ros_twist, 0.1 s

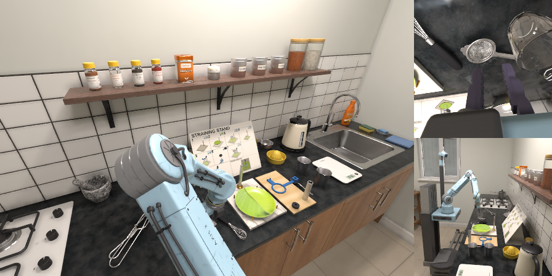R 467 -84 114, 19 9 -98, -12 99 6, 25. Base. Camera 22 145 730, 79 -38 -48, -43 -90 0

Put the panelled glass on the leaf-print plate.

twist: {linear: {x: 0.060, y: 0.147, z: 0.006}, angular: {x: -0.10, y: 0.48, z: 0.97}}
gripper: {position: 0.025}
cmd_vel: {linear: {x: 0.000, y: 0.000}, angular: {z: 0.00}}
